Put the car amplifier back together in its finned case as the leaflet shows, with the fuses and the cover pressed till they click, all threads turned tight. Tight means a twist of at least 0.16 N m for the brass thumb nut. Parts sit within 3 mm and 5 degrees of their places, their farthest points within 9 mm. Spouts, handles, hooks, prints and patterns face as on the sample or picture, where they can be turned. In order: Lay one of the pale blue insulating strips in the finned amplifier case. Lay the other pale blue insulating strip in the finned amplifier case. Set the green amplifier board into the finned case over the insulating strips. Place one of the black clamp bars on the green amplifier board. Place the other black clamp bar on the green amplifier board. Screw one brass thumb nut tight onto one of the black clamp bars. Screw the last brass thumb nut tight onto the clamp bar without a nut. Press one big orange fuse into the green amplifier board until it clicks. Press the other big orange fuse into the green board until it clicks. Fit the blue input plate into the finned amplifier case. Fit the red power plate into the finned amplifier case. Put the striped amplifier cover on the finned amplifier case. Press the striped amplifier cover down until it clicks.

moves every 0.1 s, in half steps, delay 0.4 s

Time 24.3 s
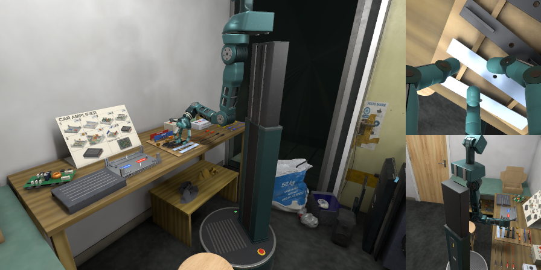C521 R462631563477595477567532567038t500473653i524514653m476514653e532582538

R500514500t500505500i495497500m505497500
R500510500t500505500
Rt500505500i495497500m505497500
Rt500505500i501500500m501500500
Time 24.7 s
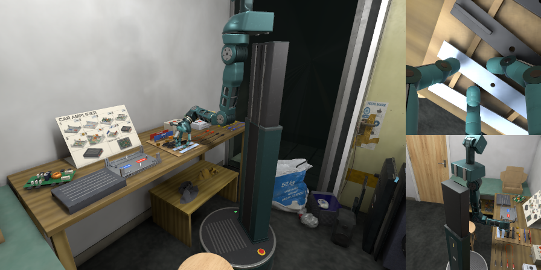C521 R462636563477595477567532567038t500473653i523514653m477514653e532582539

Rt500502499i496498498m504497498
Rt500502498i494496497m506496497
hold
hold
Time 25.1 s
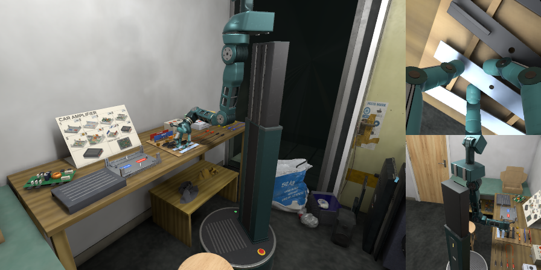C521 R462637563476595478567532567027t500480653i520511653m480511653e532582539

hold
hold
hold
R500480500
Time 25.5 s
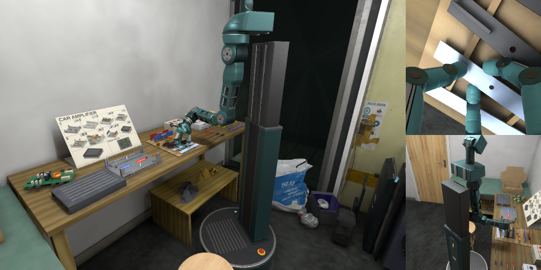C521 R462637563477595478567532567025t500482651i519511652m481511652e532582539

R498454496502500501500
R485432482511500502500t500499500i495497498m505497498
R474424463520500503500m504498498
R458438442527502505500
R446460427533502508500
R439476420526500511500
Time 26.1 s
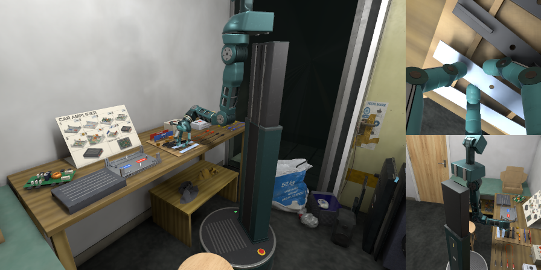C521 R462633563476595478567532567025t500482651i519511652m481511652e532582538

R435486418514498511500
R434496417503498507500
R430500415495496504500m505497498
R428502414492496505500t500501500m506497498
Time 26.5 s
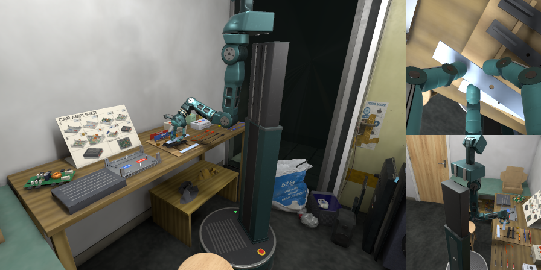C521 R452619550472596500566519572026t500482651i519511652m480511652e536583532

R428502414491496504500i494497498
R431502418487494502500
R431502418483492497500
R430504419476492490500
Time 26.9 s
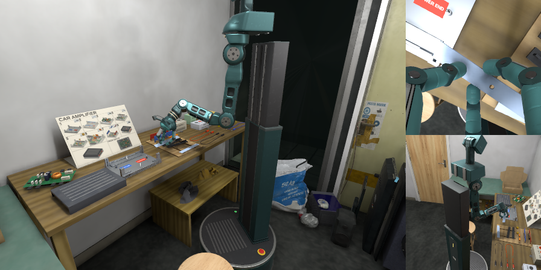C521 R439618533468595502564520574026t500482651i519511652m480511652e532583532

R430510422474492484500
R436526428477494484500
R446538439484496488500
R468546464491498495500
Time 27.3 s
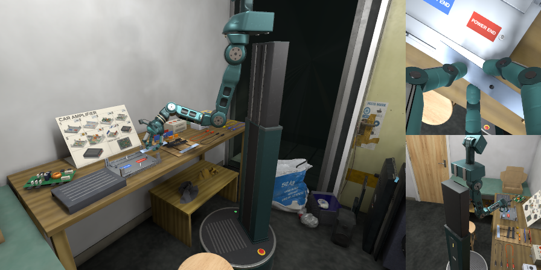C521 R422618512469595491561527574025t500482651i519511653m480511652e513579530

R490544489497498498500
R501528503
Rt500499500i495497498
Ri496498498m505497498
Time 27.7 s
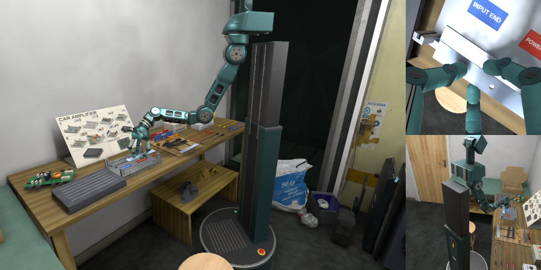C521 R411623498480595477561531573025t500482651i519511653m480511652e500573528

R500500500
hold
R499502502498502496500
R498504503494504491500
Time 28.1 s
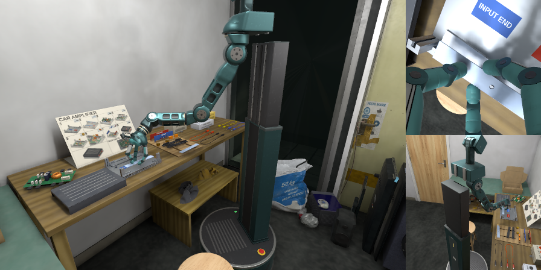C521 R410629497481595475561531573025t500482651i519511653m480511652e497572528

R496506502495504492500
R497508501
R501510498
R503506499
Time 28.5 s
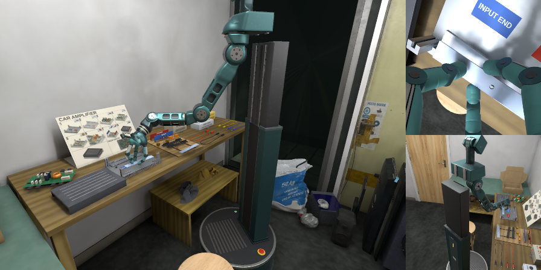C521 R410630497482595475562531572026t500482651i519511652m480511652e496572528

R503504499
R503504499
R503504499
R500504500
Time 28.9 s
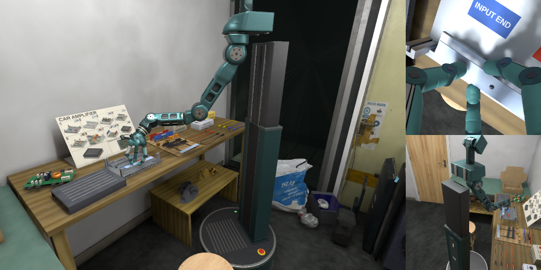C521 R409631497484595473564531571026t500482651i519511652m481511652e495571528

hold
hold
R500500500
hold
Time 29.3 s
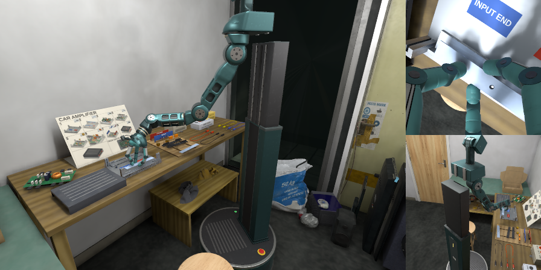C521 R410632497484595473564531571026t500482651i519511652m481511652e495571528

hold
R501498503
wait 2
R502502501
hold
R500504500
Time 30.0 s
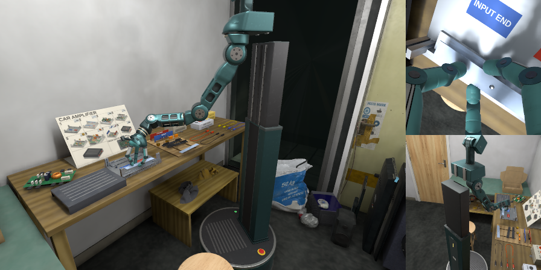C521 R410632497484595473564531571026t500482651i519511652m481511652e495571528

hold
hold
hold
R500494500
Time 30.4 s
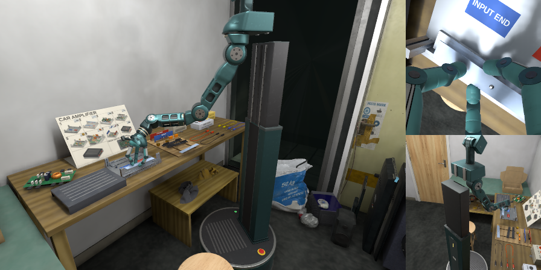C521 R410633497484595473564531571026t500482651i519511652m481511652e495571528

R500488500
hold
hold
hold
R501500498507500504500
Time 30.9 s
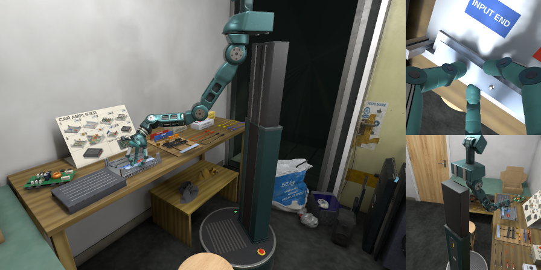C521 R410633497484595473564531571026t500482651i519511652m481511652e495571528

R502498497511498509500
R502496497513498513500
R502496497514498511500
R504498498513498510500
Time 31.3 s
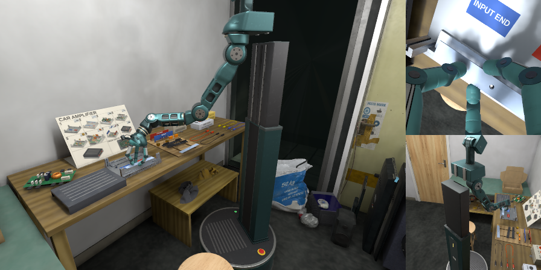C521 R410632497484595473564530571026t500482651i519511652m481511652e495571528

R502498497512498512500
R502500497514500511500
R502498497514500511500
R504500498513498510500
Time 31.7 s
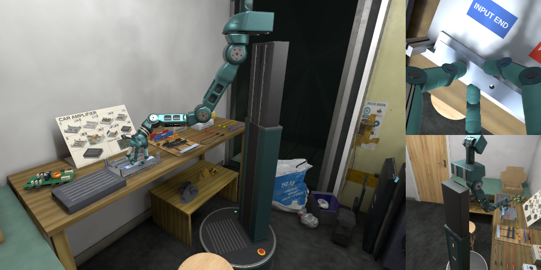C521 R410631497476596483560528575026t500482651i519511652m481511652e500574526

R502500497512498512500
R501502498507498507500
R500508500
R499508502
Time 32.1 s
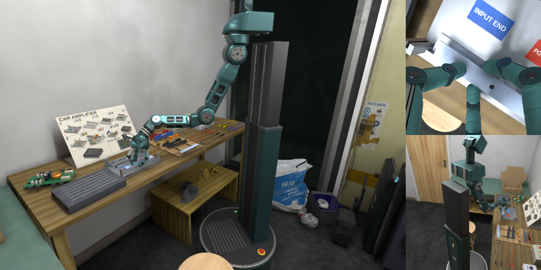C521 R410631496469595491558526577026t500482651i519511652m481511652e503575525

R500506500
R503506499
R503504499
R502504501
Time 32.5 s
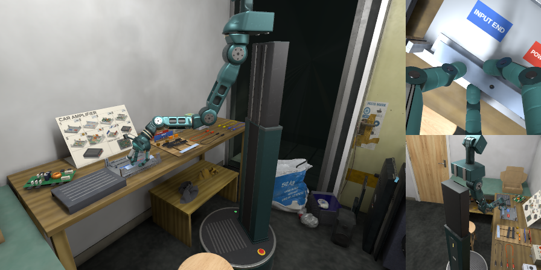C521 R410632496464593496556524579026t500482651i519511652m481511652e505576524

R500504500
hold
hold
hold
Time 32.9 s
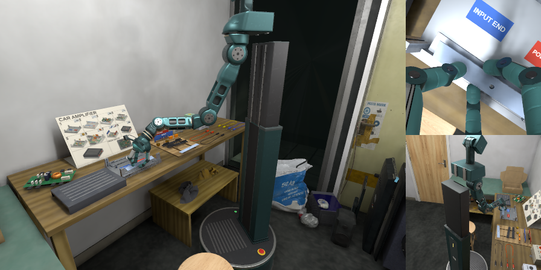C521 R411633496465593496556524580026t500482651i519511652m481511652e505576524

R500496500499498502500
R502494501498496503500
R502492501495494504500
R502492501494494506500
R502498501490496508500
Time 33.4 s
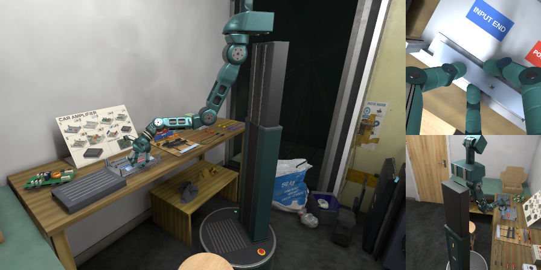C521 R411633496465593496556524579026t500482651i520511652m481511652e505576524

R503504502487500511500
R501504503489508507500
R499502502495514504500
R500502500499510502500t500498501i497498499m502499499
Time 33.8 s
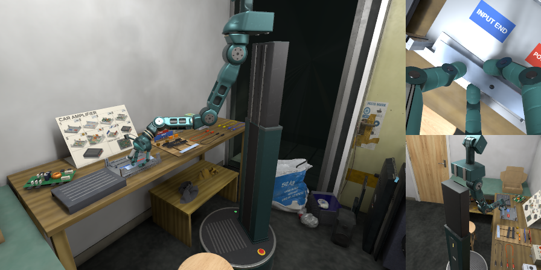C521 R411632496462592492552529581026t500482651i520511652m481511652e507577525

Rt500494502i501501500m499501500
Rt500492502i503502500m496502500
Rt500494501i503502500
hold
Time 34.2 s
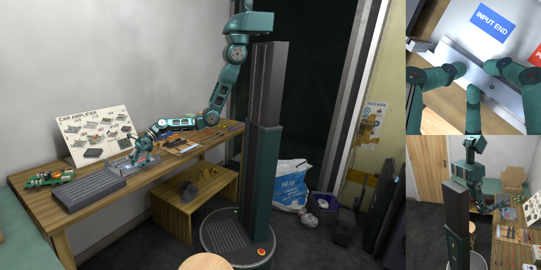C521 R411632496456589487554537576026t500482651i520511652m481511652e510578526

hold
R500478500
R502456504501500498500
R521444520500500496500
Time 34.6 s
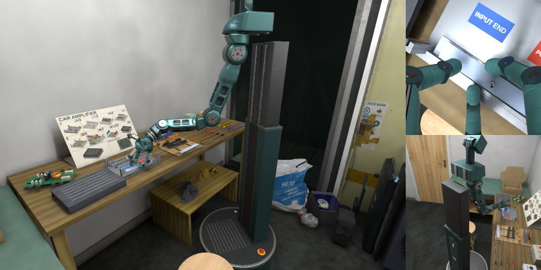C521 R411633496456589488555537575035t500474653i522513653m478513652e510578526

R541444539501500491500
R560460555505500489500
R572476566508500486500
R578490569512500488500
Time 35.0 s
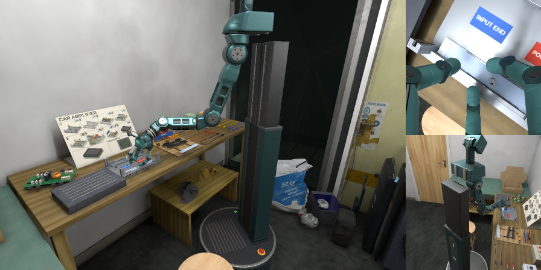C521 R411628497456589488555537575037t500473653i523513653m477513652e511578526

R578496571512500491500
R578500571510500492500
R578500571509500494500
R579500570508500495500
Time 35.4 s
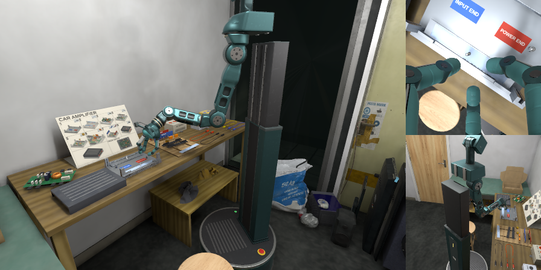C521 R425618510464593492558529576037t500473653i523513653m477513652e523582530

R579502570506500494500
R578502571500498493500
R575502572491496492500
R572506570480496490500
